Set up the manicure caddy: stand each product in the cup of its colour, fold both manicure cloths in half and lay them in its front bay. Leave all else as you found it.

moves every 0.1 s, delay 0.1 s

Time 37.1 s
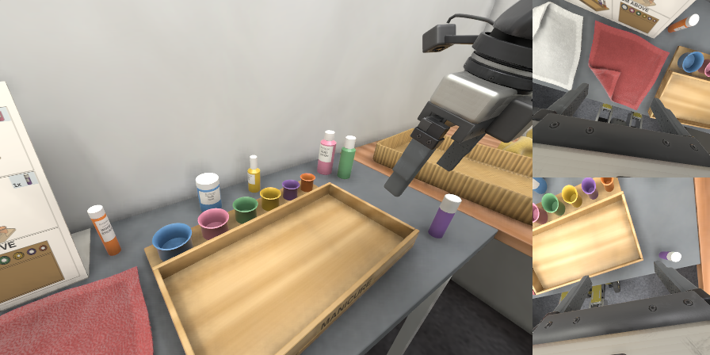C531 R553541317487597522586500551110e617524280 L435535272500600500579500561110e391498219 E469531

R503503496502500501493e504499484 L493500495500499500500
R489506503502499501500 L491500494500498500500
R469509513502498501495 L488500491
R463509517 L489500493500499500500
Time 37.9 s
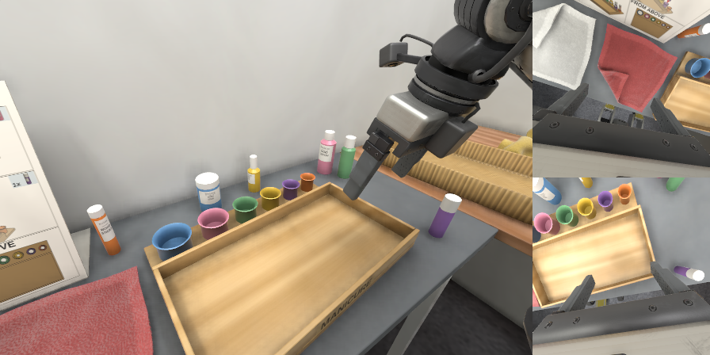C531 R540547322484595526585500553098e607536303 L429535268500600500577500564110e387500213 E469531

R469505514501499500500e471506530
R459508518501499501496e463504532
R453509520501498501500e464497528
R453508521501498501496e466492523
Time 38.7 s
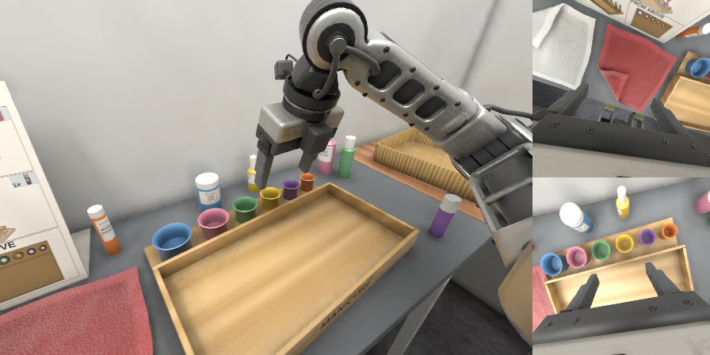C531 R506553337482595526583500556082e579535325 L429535268500600500577500564110e388500213 E469531

R454509522e463497512
R454509521501498502497e462501510
R455508520501498502500
R458508519
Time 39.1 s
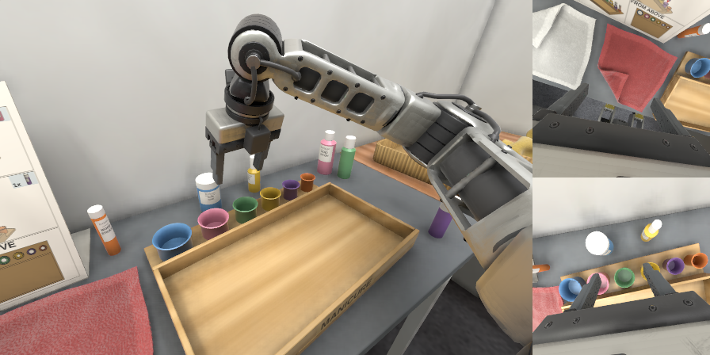C531 R486556347481594527581499558074e563532330 L430535268500600500577500564110e388500213 E469531

R468506515500499501500
R479504510
R490502505 L500500500
R497502502500499501497
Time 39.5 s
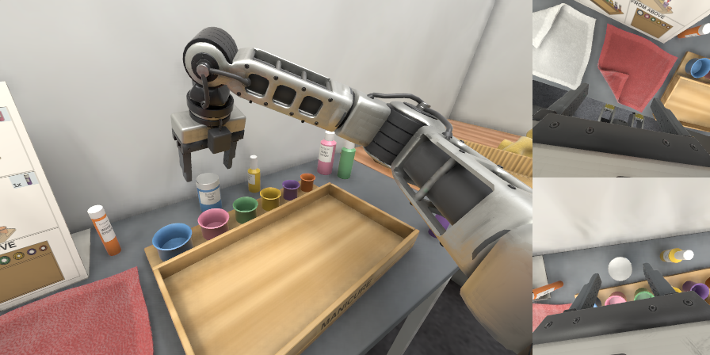C531 R472559353480594527580500559074e550532332 L429535268500600500577500564110e388500213 E469531

R500501501500500501497
R501500500500500500500
hold
hold
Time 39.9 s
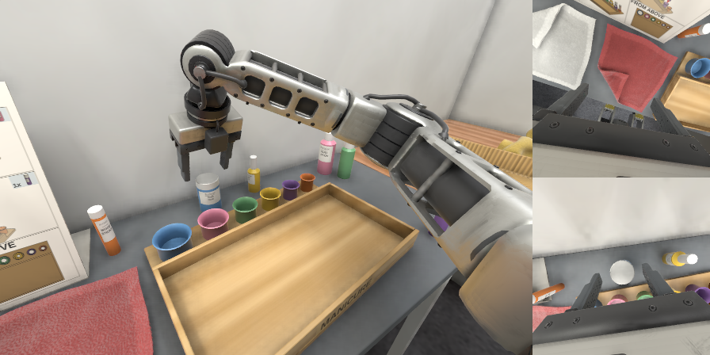C531 R471559353480594527580500560071e549533332 L429535268500600500577500564110e388500213 E469531

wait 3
R499505501
R498512502
R498517503
R499519502501500500486
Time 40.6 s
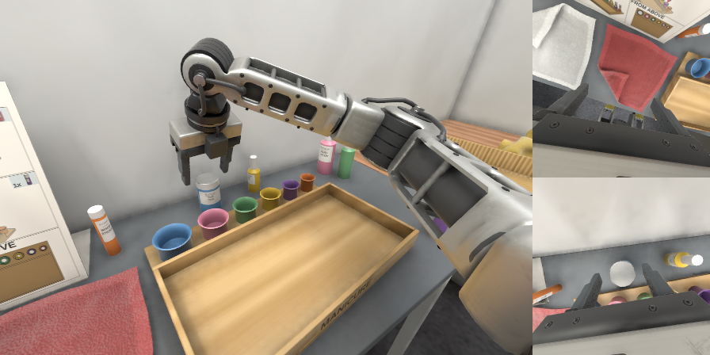C531 R470563354480594527580500560071e549534332 L429535268500600500577500564110e388500213 E469531

R500517500
R500513500500500500480
R500508500
R500507500
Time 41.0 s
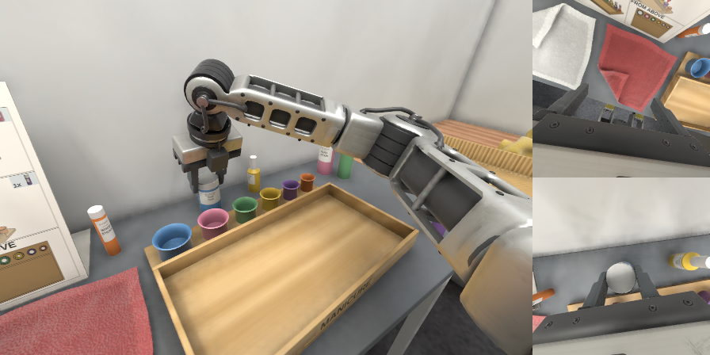C531 R470568355479594528580500560045e550537332 L429535268500600500577500564110e387500213 E469531

hold
R500507500499500500497
R500507500499500500497
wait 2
R500499500499500499497
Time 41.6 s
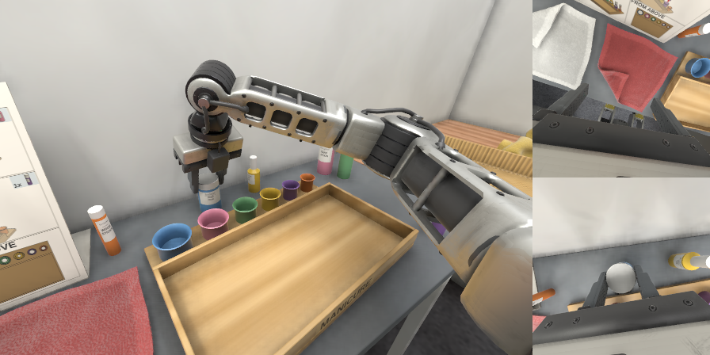C531 R470568355479593528580500560045e551537332 L429535268500600500577500564110e387500213 E469531

R500490500
R499474498
R498462494
R496464482
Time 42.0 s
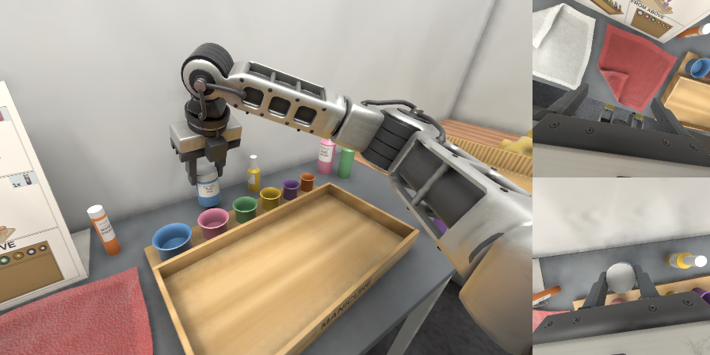C531 R470561354480594527580500560045e549534332 L429535268500600500577500564110e388500213 E469531

R493473469
R490485457e489485498
R489495452e491486498
R489500453501500501500e487486497
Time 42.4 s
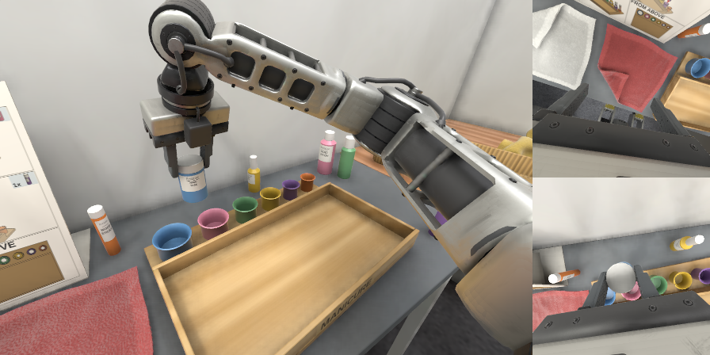C531 R467551339480594528580500560045e545527331 L429535268500600500577500564110e388500213 E469531

R489501457e487483496
R492503467e490488497
R495504478e492494498
R498503490
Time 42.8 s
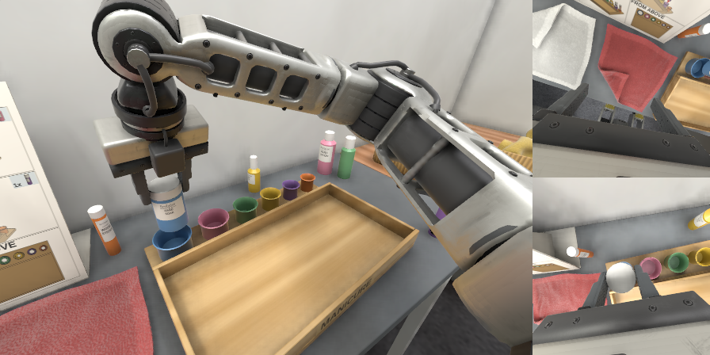C531 R463552323479593529580500560045e540521330 L429535268500600500577500564110e388500213 E469531

R499501497
hold
hold
R500499500
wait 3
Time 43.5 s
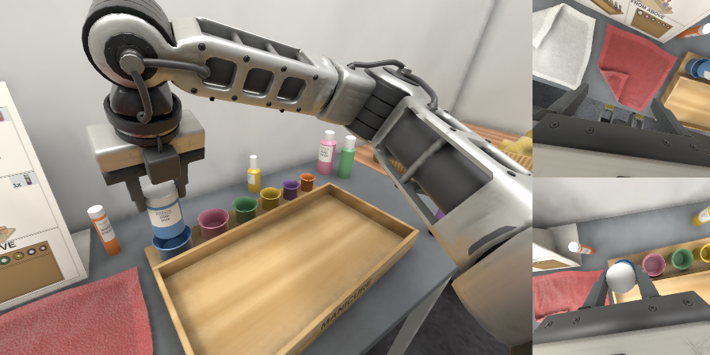C531 R462553321479593528580500560045e539521330 L429535268500600500577500564110e388500213 E469531

R500507500
R500515500
R500519500
R500519500
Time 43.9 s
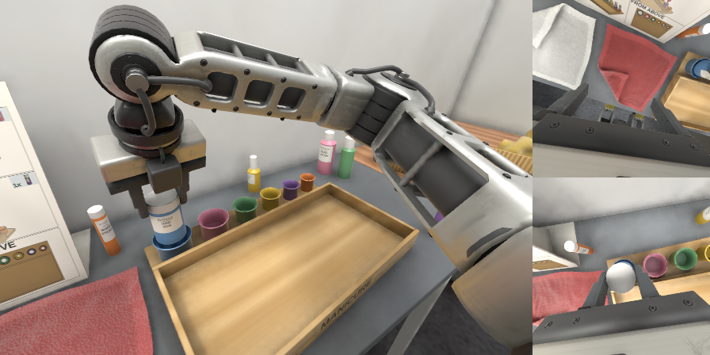C531 R462557321479593529580500560045e539522330 L429535268500600500577500564110e388500213 E469531

R500516500
R501513500
hold
R500502500
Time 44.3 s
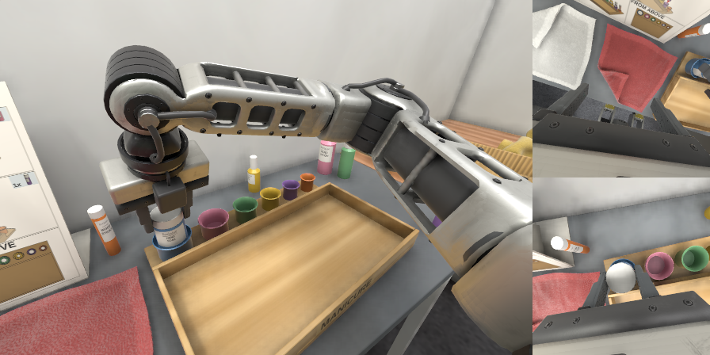C531 R462563321479593529580500560045e540526331 L429535268500600500577500564110e388500213 E469531

hold
hold
R500500500500500500512
hold
hold
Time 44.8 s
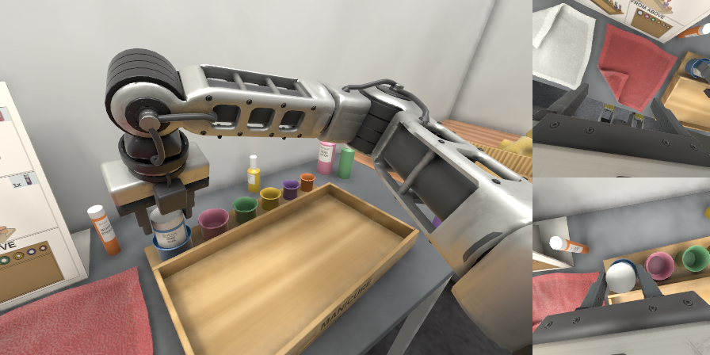C531 R462563321479593529580500560057e540526331 L429535268500600500577500564110e388500213 E469531

hold
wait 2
R500492500
R501482501
R503472503
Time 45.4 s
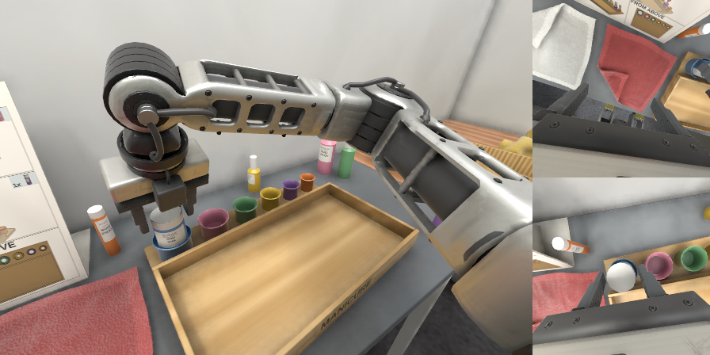C531 R462561321479593528580500560057e540526331 L429535268500600500577500564110e388500213 E469531

R509468508499501500500
R520474518499503499500
R530484528498504499503
R536493534498505499500
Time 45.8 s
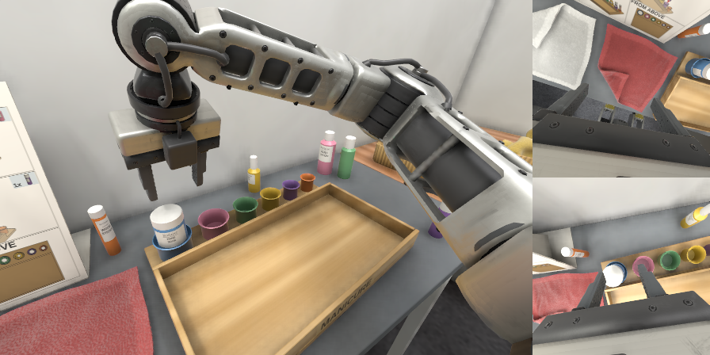C531 R469550327480594528582500558057e544521330 L429535268500600500577500564110e388500213 E469531

R539499535498506499500
R539501535498506499500
R539501535498505499500
R539500535498505498500
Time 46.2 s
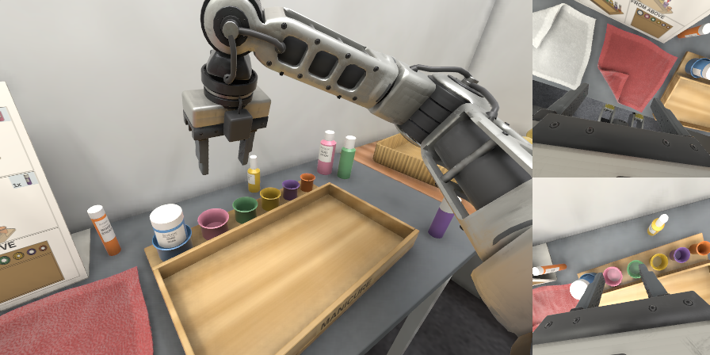C531 R485549342483595526586501551060e559523330 L429535268500600500577500564110e388500213 E469531

R539500536498506498503
R538500536498506499500
R538500535499506499500
R539500535499506499500
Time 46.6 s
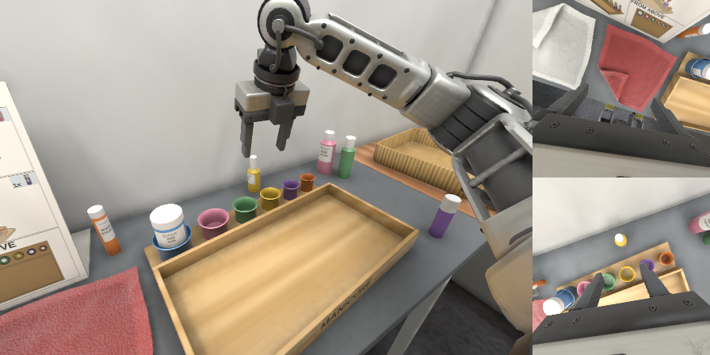C531 R502549357487596524590502543063e571526327 L429535268500600500577500564110e388500213 E469531

R539500535498506499500
R539500536498506498500
R539500535498505498503
R538500535498505499500
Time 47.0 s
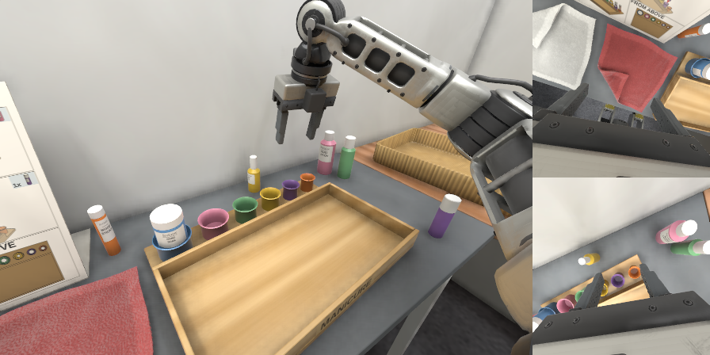C531 R519549372491597522594501535063e578527325 L429535268500600500577500564110e388500213 E469531

R538500535499506499500e503495498
R537500534499506499500
R534500531499505499500
R526501524499503499500
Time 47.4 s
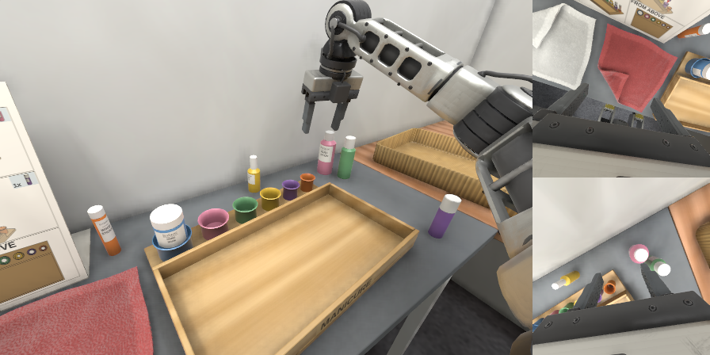C531 R535549387493598520596501528066e579526324 L429535268500600500577500564110e388500213 E469531

R517501516500502499500
R508501508
R502500502500501499500
hold
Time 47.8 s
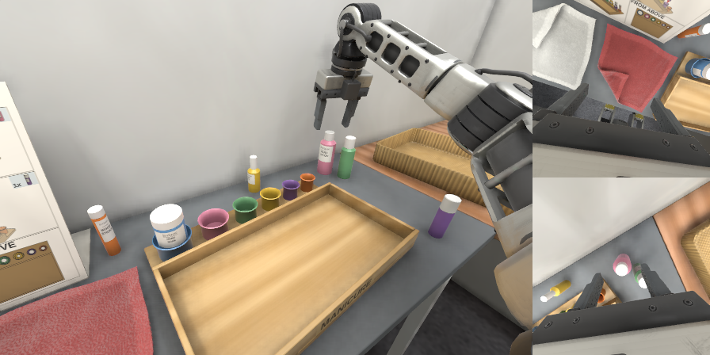C531 R542549393495598519597500525066e577525325 L429535268500600500577500564110e388500213 E469531

R499500500
hold
hold
R499508502
R499518504
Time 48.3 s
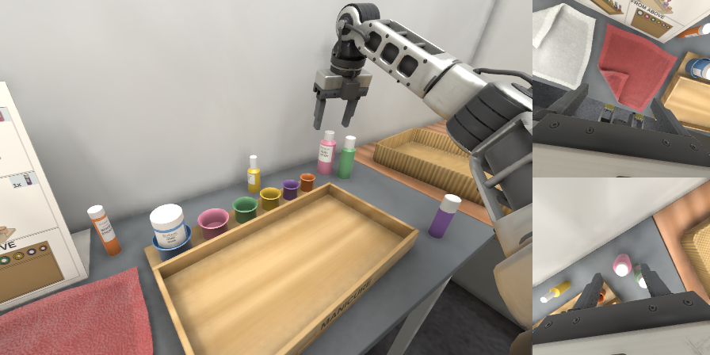C531 R542550393495598519597500525066e577525325 L429535268500600500577500564110e388500213 E469531

R500527503
R500529501500500500485
R500525500
R500519500500500501476
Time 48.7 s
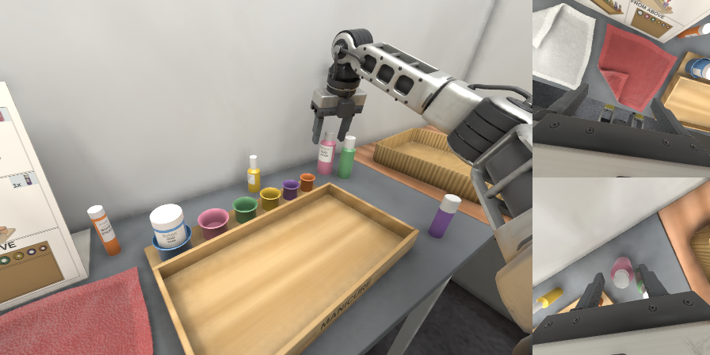C531 R541561394496598519597500525051e578529325 L429535268500600500577500564110e388500213 E469531

R500511500
R500509500
hold
R500507500
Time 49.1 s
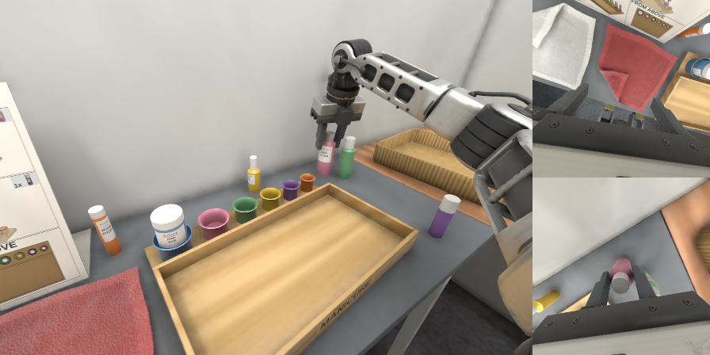C531 R542563394495598520597500525039e580531325 L429535268500600500577500564110e388500213 E469531

hold
hold
R500497500
R499487498
R493470494500500500500
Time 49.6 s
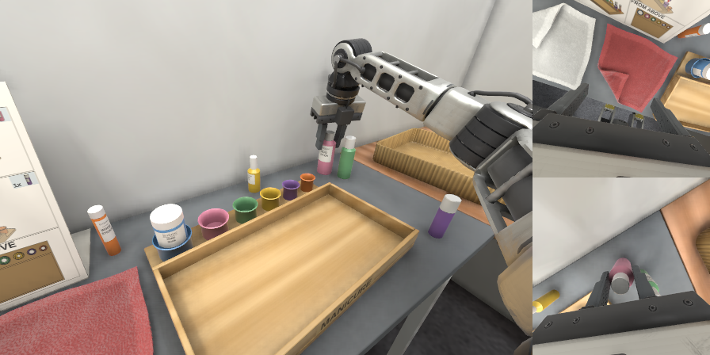C531 R542563394495598519597500525039e580531324 L429535268500600500577500564110e388500213 E469531

R487460488
R478465479
R469476470
R464488464
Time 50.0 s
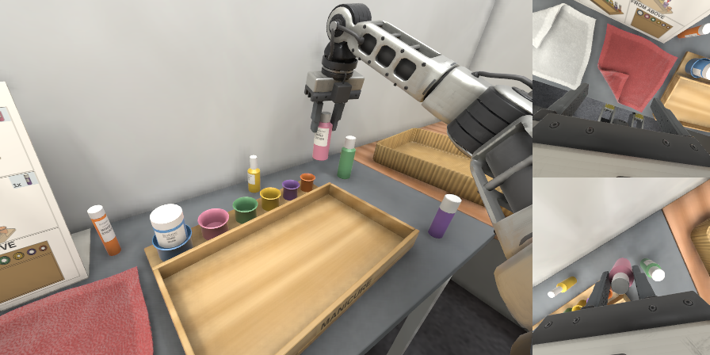C531 R534549387495598519597500525039e577526325 L429535268500600500577500564110e388500213 E469531

R462495462
R461500462e494497502
R460500462e493491501
R460500461e490491502
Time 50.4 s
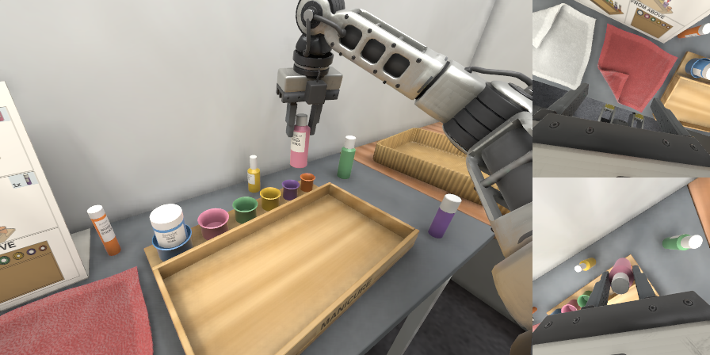C531 R518547371495598520597500525039e576525325 L429535268500600500577500564110e388500213 E469531

R460500461e485488503
R460500462e482486503
R461499462e477488504
R461500461e475487503
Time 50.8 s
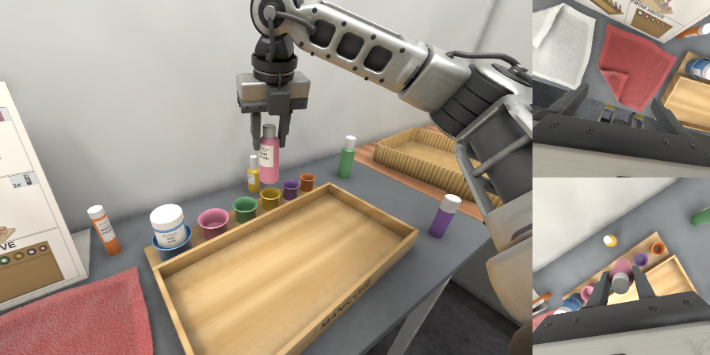C531 R500547354495598520597500525039e569520327 L429535268500600500577500564110e388500213 E469531

R460500462e473483501
R462500463e471483500
R466501466e471490501
R474503474e476495501
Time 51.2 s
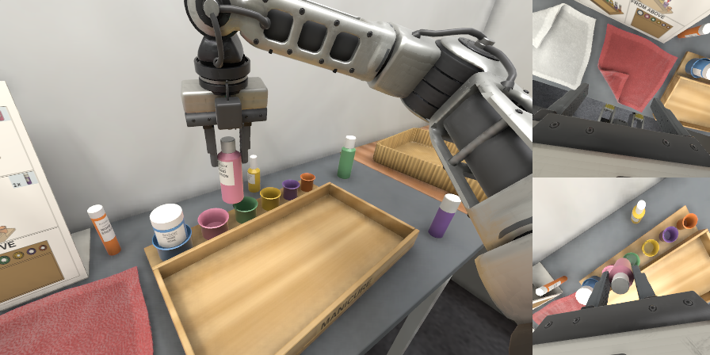C531 R484547338495598520597500525039e558513327 L429535268500600500577500564110e388500213 E469531

R482504483
R491503492501500501500
hold
hold
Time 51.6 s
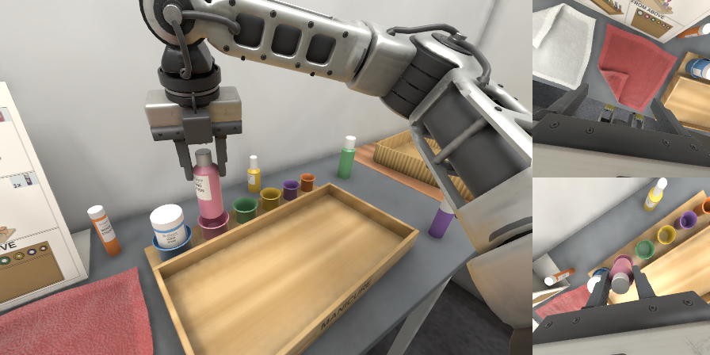C531 R477548332495598520597500524039e550512328 L429535268500600500577500564110e388500213 E469531

hold
hold
R500507500
R500514501
R501519501
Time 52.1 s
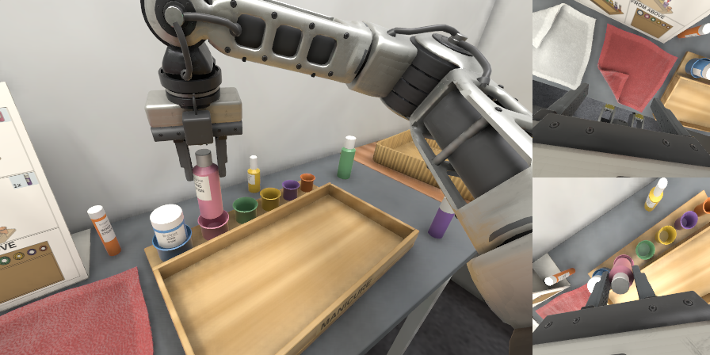C531 R477549332494598520597501525039e550512328 L429535268500600500577500564110e388500213 E469531

R501519500
R500516500
R500512500
R500506500
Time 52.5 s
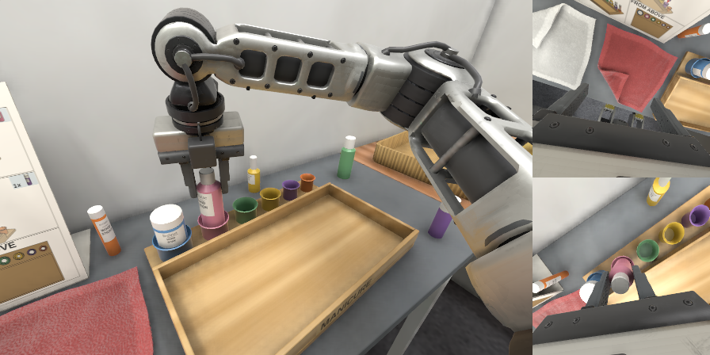C531 R477557332495598520597500525039e551516329 L429535268500600500577500564110e388500213 E469531

R500502500
hold
hold
R500500500500500500512
hold
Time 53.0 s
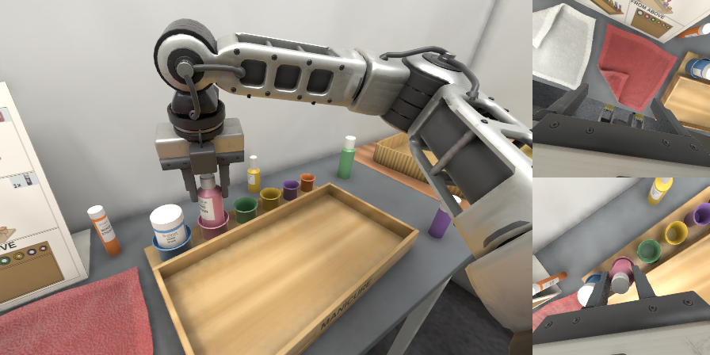C531 R477559332494598520597500525039e551517329 L429535268500600500577500564110e388500213 E469531

hold
hold
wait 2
R500492500
R500482500
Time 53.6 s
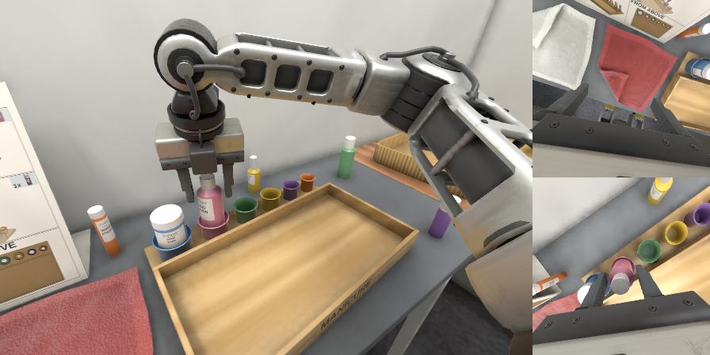C531 R477559332494598520597500524051e551517329 L429535268500600500577500564110e388500213 E469531

R501471501
R505466503
R516470511e512486494
R528479520500501499503e525487493
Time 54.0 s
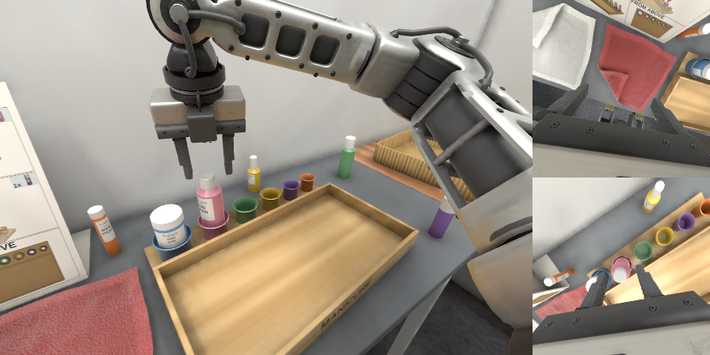C531 R479546333494598520597501525051e551512328 L429535268500600500577500564110e388500213 E469531

R537491527499502499500e533496494
R541501530499503500500e536507496
R543506532e536513496
R543506531500502500500e534513494
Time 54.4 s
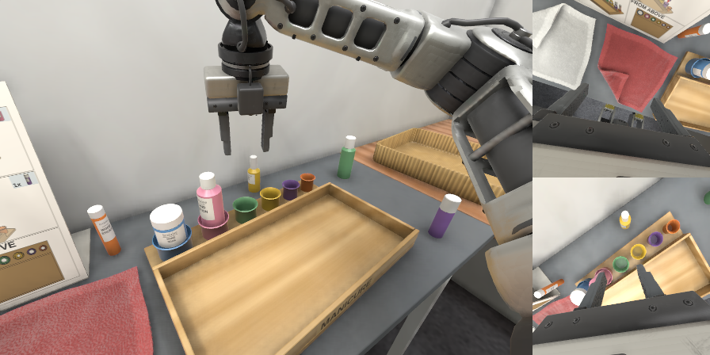C531 R495543345495598519598501522054e564511325 L429535268500600500577500564110e388500213 E469531

R543505531501502500500e530512493
R543505531501502499503e527512493
R543506531500503499500e524512493
R543506531e522510492
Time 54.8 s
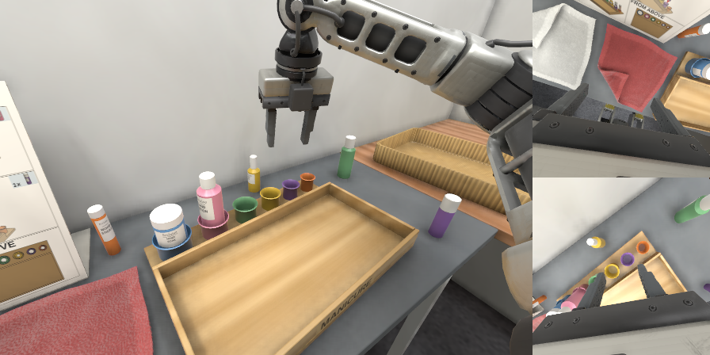C531 R514546358496598520598500519057e578516323 L429535268500600500577500564110e388500213 E469531

R543506531500502500500e519508492
R542505531500502500500
R542505531500503500500
R543505531500503499503
